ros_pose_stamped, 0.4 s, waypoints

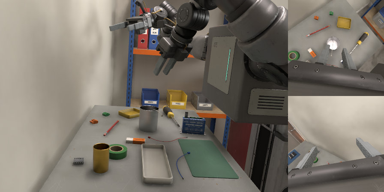R 475 -220 368, 74 61 -29, 64 -77 -1, 110. L 317 -43 227, 33 -43 -84, -79 -61 0, 35. Camera 408 795 325, -4 -97 -22, -100 3 6
right_pose: {position: {x: 0.4745, y: -0.2201, z: 0.3681}, orientation: {x: -0.758, y: -0.269, z: -0.558, w: 0.205}}
right_gripper: {position: 0.1100}
left_pose: {position: {x: 0.3170, y: -0.0427, z: 0.2270}, orientation: {x: 0.862, y: -0.422, z: 0.253, w: 0.126}}
left_gripper: {position: 0.0353}

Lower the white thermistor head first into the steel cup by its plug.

finished: true
